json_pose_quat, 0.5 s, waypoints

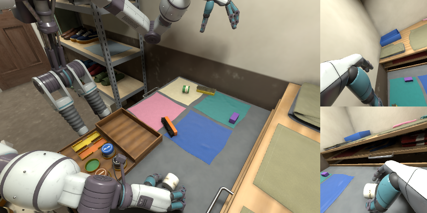R 701 -186 35, 5 74 -67, 100 -7 0, 66, tips 21 15 153, 30 101 154, 5 101 154. L 634 427 420, 17 4 -98, -96 -22 -18, 119, tips 21 14 152, 30 -130 154, 6 -130 154. Base. Camera 804 -412 606, -39 66 -64, 87 50 -2
{"right": {"position": [0.701, -0.186, 0.035], "rotation": [0.275, -0.668, -0.625, -0.297], "gripper": 0.066, "thumb": [0.021, 0.015, 0.153], "index": [0.030, 0.101, 0.154], "middle": [0.005, 0.101, 0.154]}, "left": {"position": [0.634, 0.427, 0.420], "rotation": [0.071, -0.780, 0.619, -0.054], "gripper": 0.119, "thumb": [0.021, 0.014, 0.152], "index": [0.030, -0.130, 0.154], "middle": [0.006, -0.130, 0.154]}, "base": [0.000, 0.000, 0.000]}

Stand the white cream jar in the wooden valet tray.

{"right": {"position": [0.702, -0.177, 0.037], "rotation": [0.097, -0.722, -0.678, -0.102]}}
